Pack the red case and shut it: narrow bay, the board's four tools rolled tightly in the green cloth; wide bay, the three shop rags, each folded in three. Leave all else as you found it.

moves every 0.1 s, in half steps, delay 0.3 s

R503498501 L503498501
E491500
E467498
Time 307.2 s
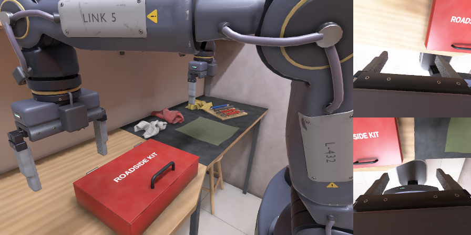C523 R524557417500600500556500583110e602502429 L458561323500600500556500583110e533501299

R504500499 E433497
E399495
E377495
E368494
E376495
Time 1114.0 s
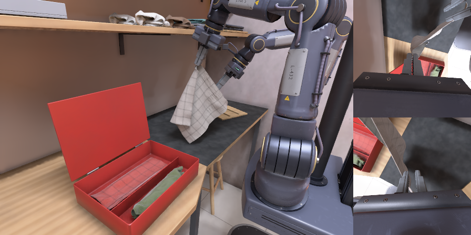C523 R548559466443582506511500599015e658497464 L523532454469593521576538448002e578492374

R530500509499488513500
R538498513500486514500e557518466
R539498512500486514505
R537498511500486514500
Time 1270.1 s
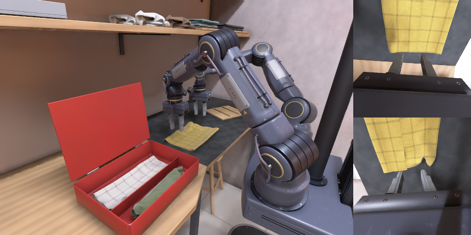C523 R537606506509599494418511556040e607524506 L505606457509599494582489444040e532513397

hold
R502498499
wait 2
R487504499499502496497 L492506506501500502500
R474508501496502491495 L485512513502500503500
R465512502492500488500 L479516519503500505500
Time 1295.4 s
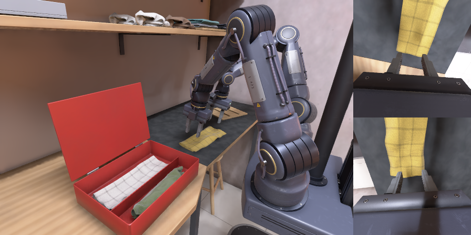C523 R554607489488599508418486556044e625506491 L522607448488599508582514444044e548500385

R508510497499504498527 L499510498499504498526
R511512498499504498500 L499514498499504498500
R511512498499504498534 L501514497499506498540
R512512497499506498500 L500514500498506497500
R509514496498506497519 L500514500498504497540
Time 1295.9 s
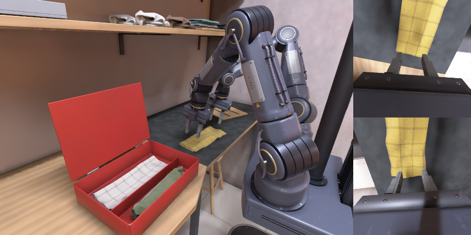C523 R554608489489599507419487557049e625506492 L522608448489599507581513443044e547500386

R509514496498504497500 L499514498499504498500
R509512496499504498511 L499512498499504498522
R509512496499504498500 L499512498499504498500
R508514494499504498500 L500514500499504498500
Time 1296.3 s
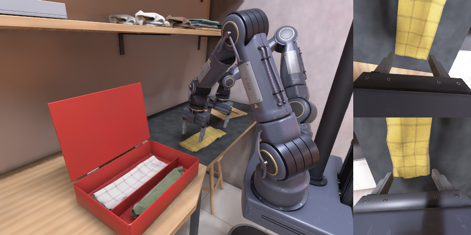C523 R556611488491599506421489560097e624506492 L522611449491599506579511440086e545502388

R505516497 L502516499499504498500
R503516498499502498500 L502516499
R502516499 L501516497
R502518499 L499518498
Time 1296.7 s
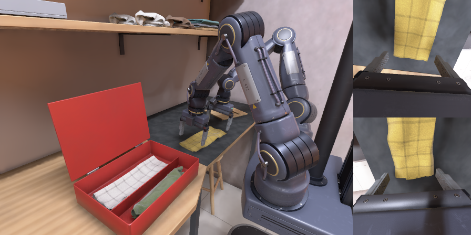C523 R558614488493600505423491563108e623507493 L522614448493600505578509438108e543503390

R502518499 L499518498499500498500e498508516
R502518499499500498500 L502518499
R499516498 L502518499
R499516498 L499516498
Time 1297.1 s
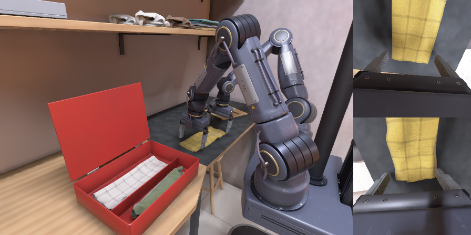C523 R558618488494600505423492563108e621509495 L522618449493600505577508437108e542505392

R495510503 L496510501
R493502507 L495504503
R490498509 L495500503
R488498508 L495498503
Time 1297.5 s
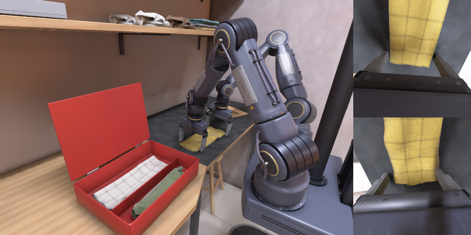C523 R558622488494600504423493563108e618511496 L521622449494600504577507437108e542506395

R487498509 L493498504
R488498508 L493498504
R490500509 L493498504
R490500509 L493500504
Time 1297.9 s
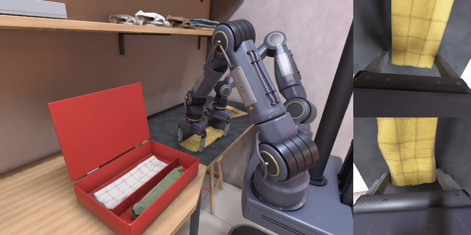C523 R556622490494600504423493564108e617512497 L520623450494600504577507437108e541507396

R490498509 L493500504
R488498508 L495500503
R488498508 L493498504
R490496507502500499497 L495496503
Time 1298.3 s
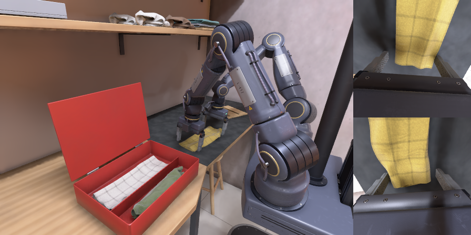C523 R553623492494600504423493563108e616513499 L519622451494600504577507437108e540508396

R497486502504500502500 L500486500504500502500
R504476495504500507500 L508474494506500506492
R510468491506500508500 L510468491507500507500
R510470491504500507482 L510470491504500507479
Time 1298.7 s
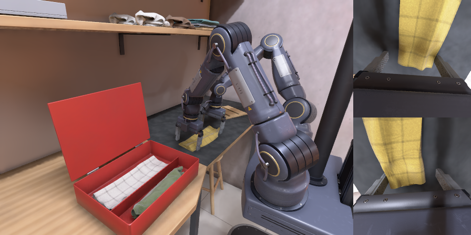C523 R551622494495600504423493563108e614514499 L517622452494600504577507437108e539509397

R512478489505500504500 L509478489
R513488491503500501482 L514488488501500502465
R517492489 L514492486
R517494489500500500487 L514494486500500500478
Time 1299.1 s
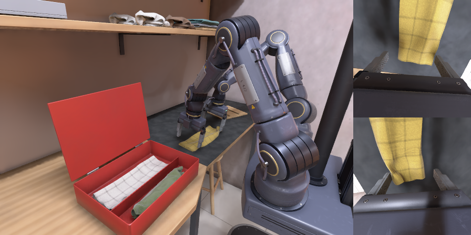C523 R552617493490599508423487563091e619510496 L519617451490599508577513437108e543504392

R517494489 L514494486
R517494489500500500486 L515494487500500500486
R517494489 L515494487
R515494490 L513494487
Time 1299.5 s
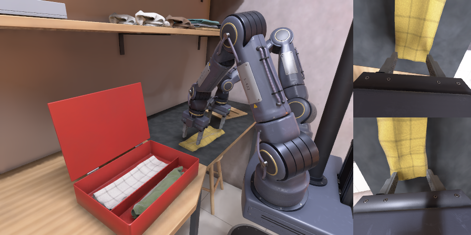C523 R555615491490599509424486563060e622507493 L521615449489599509577514437060e545502390

R510496493 L508496490
hold
hold
hold
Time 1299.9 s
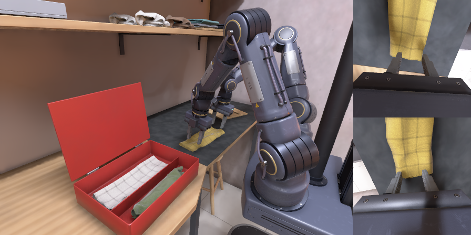C523 R559614489490599509424486563046e624506491 L524614446489599509576514437046e547501387

R501498497
hold
R501496497
hold
R499498498
hold
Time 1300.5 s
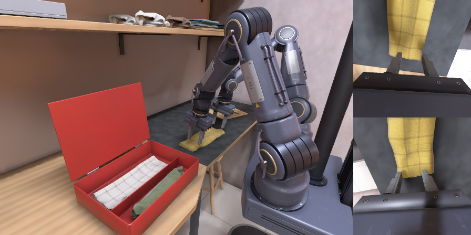C523 R559614489490599509424486563046e625506491 L525614446489599509577514437046e547501387

hold
R506506494497500499503 L502506496499500498500
R508512490495500496507 L504514495497500495500
R509516489496500493500e490512517 L504518495496500493500
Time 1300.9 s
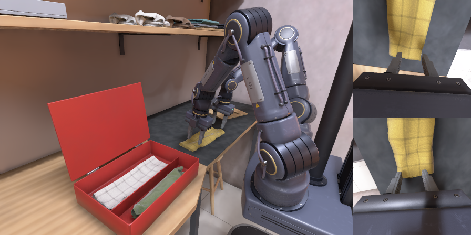C523 R559614489490599509424486563046e625506491 L525614446489599509577514437046e547501387

R509516489496500493510 L504518495497500495500
R509518489496500493500 L506516494497500495500
R509516489497500495500 L506516494497500495500
R506514491498500497500 L502514496
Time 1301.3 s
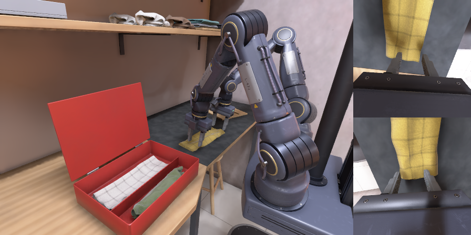C523 R560616487493600506423490563056e623507493 L525617445493600506577510437046e545502389

R504512495 L501512497
R502510499 L501510497
R502510499 L501510497
R501510497 L502510499
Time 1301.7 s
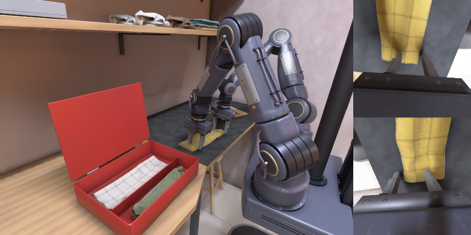C523 R561620486496600504423494563056e621509495 L526620445495600505577507437046e543504391

R499508498500500500494 L502508499498500501497
R498504501 L499506498
R497500502501500502487 L498502501501500502493
R495498503 L497498502
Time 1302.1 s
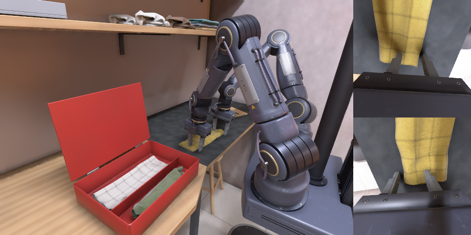C523 R561622486496600504423495563056e620510496 L526623444495600505577507437046e543504392

R495498503502500503493 L497498502501500502495
R495500503 L497500502
R495500503501500502494 L498500501501500502496
R495498503501500502500 L497498502503500501500
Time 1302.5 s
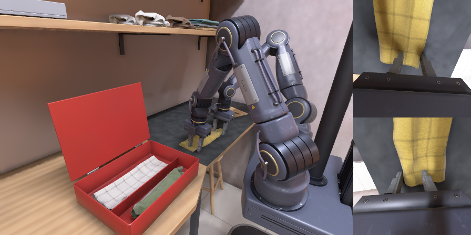C523 R560623487495600504423494563036e619510496 L525623445494600505577507437034e543505393

R495498503502500503496 L497498502503500501496
R495498503 L496498501502500503500
R497498502504500502495 L497500499502500503495
R498498501504500502500 L498500501502500503500
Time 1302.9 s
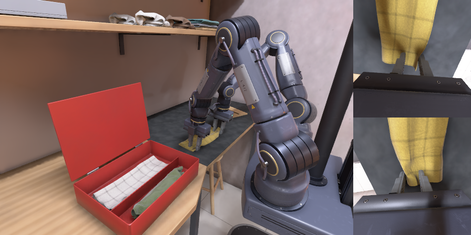C523 R559623487494600505423492563030e619510496 L524623446494600505577508437030e543505393

R497498499503500505496 L497500502504500502496
R496500501503500505500 L495500503505500504500
R497498502502500503496 L495498503503500505495
R497498502502500503500 L497500502503500505500
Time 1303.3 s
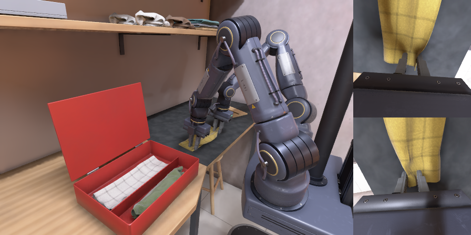C523 R558623488492599507423489563017e618510496 L524623446491599507577511437017e543505394

R497498502503500505495 L497500502503500505497
R497500502 L497500502
R497500502504500502495 L497502502502500503497
R497500502504500502500 L495500503
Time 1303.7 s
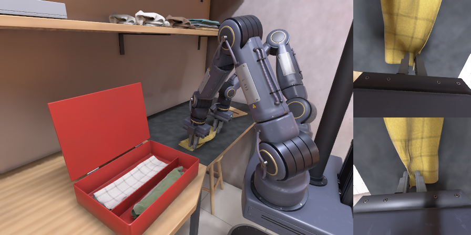C523 R558623489489599509424486563012e619510495 L523623447489599509577515437010e544504394

R495500503502500503495 L496504501504500502500
R495500503502500503495 L494504502
R497500502 L496504501502500503500
L496504501501500502490
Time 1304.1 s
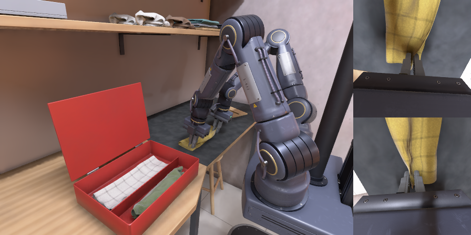C523 R557623490487598511424483563004e618509495 L522622448487599511576517437006e545504394

hold
R500500500501500502490
hold
hold
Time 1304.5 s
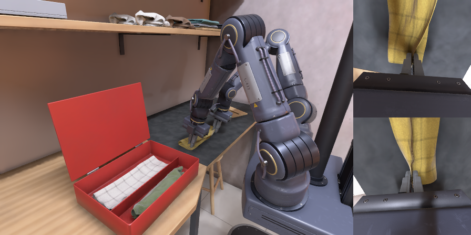C523 R556623490486598512424481562004e618509495 L521622448485598513576520438003e546504394

hold
R499496498 L504502495
R499494498 L504494495497500499510
R500492500 L509494492497500499509
R502490499 L512494489499500498520
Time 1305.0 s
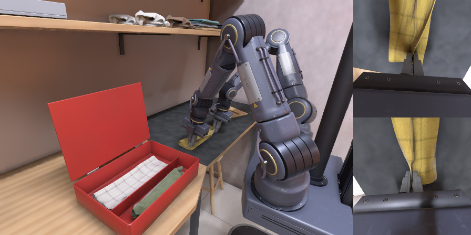C523 R556623490485598512424481562004e618509495 L521621448485598513576520438003e546504394

R502490499 L512494489
R499490498 L510492491500500500520
R499490498 L508490494
R500490500 L509486499500500500520
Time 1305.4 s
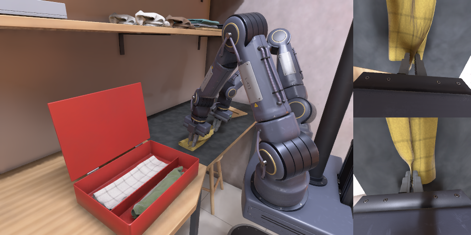C523 R556621490485598512424481562004e619509494 L522620447485598512576519438012e547503392

R500492500 L507482503
R500492500 L506482501500500500508
R500490500 L506482501
R502492499 L506482501
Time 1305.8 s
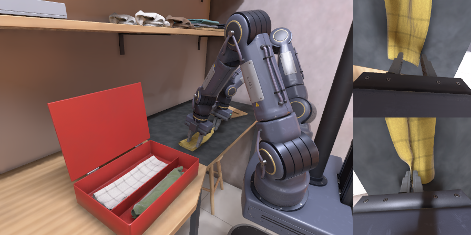C523 R556620490485598512424481562004e620508494 L524618447485598512576519438040e548502390

R501494497
L502496499
hold
hold
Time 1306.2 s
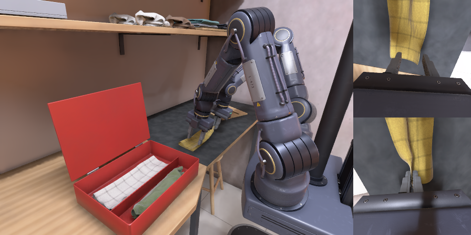C523 R556618491485598512424481562004e621507493 L525614447485598512576519438048e549500388

hold
hold
R500500500
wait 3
L501506497499500498500
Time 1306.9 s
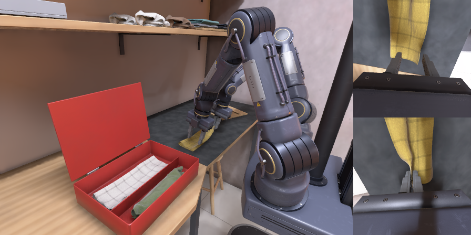C523 R555618491485598512424481562004e621507493 L525614447485598512576519438048e549500388

L501512494499500498497
L501514494499500498500
L503514493498500497500
L503516493
L501514494499500498500
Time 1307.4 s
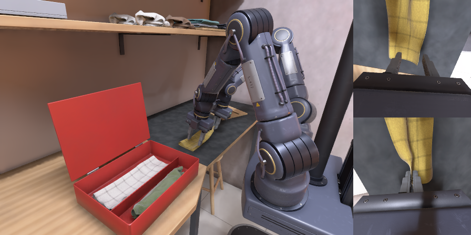C523 R555618491485598512424481562004e621508493 L525616447486598511576518438048e548501389

L502512496
L503510498
L502510499
L501510497
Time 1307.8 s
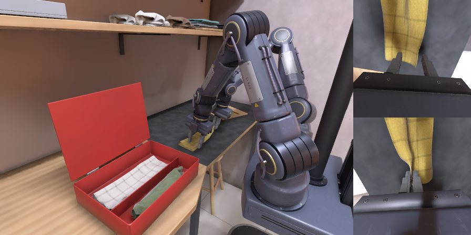C523 R555618491485598512424481562004e621508493 L525619446488599510576516438045e547502391

L501510497
L501508497500500500495
L500504500
L498502501500500500490
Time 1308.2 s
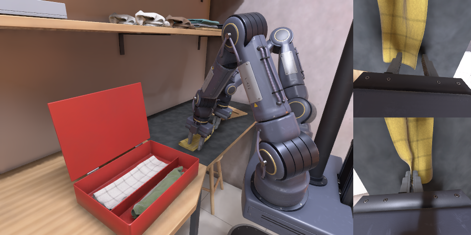C523 R555618491485598512424481562004e621508493 L525622446488599510576516437045e547503392

L497500502501500502500
L495500503501500502485
R502500499 L495500503
L495500503504500502481
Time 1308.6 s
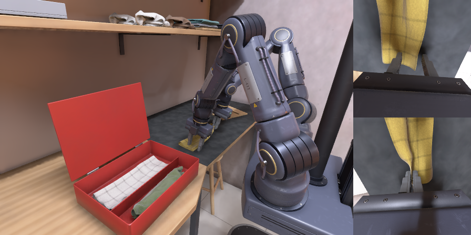C523 R555618491485598512424481562004e621507493 L525622446488599510576516437045e546503393

L495500503
L497498502501500502496
L496500501501500502500
L497500499502500503496
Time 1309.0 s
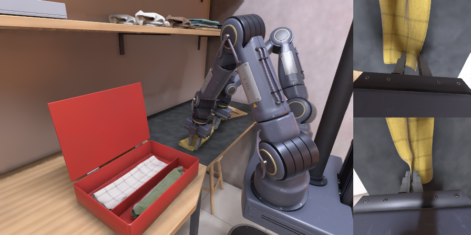C523 R556618491485598512424481562004e621508493 L524623447487598511576517438026e546504394

L498500501
L497498502501500502495
L497500502501500502496
L497500502502500503496
